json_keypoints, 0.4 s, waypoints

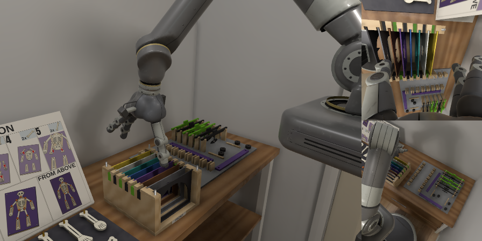R 503 300 184, 16 2 -99, 98 14 16, 152, tips 0 -91 177, 30 121 161, 0 90 178, -30 119 162. Base. Camera -159 740 559, 70 -62 -35, -65 -76 4
{"arm": {"points": [483.2, 297.8, 302.0, 418.7, 287.6, 169.5, 586.9, 311.8, 197.7], "thumb": [0.0, -90.7, 176.8], "index": [30.3, 120.6, 160.7], "middle": [0.0, 90.2, 178.5], "ring": [-30.3, 119.2, 161.6]}, "base": [0.0, 0.0, 0.000]}

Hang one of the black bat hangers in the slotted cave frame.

{"arm": {"points": [498.9, 248.1, 301.4, 443.6, 229.5, 172.1, 586.2, 274.8, 193.0], "thumb": [0.0, -76.8, 176.3], "index": [30.3, 124.9, 156.9], "middle": [0.0, 74.4, 178.6], "ring": [-30.3, 125.0, 157.0]}, "base": [-0.1, 0.0, 0.000]}
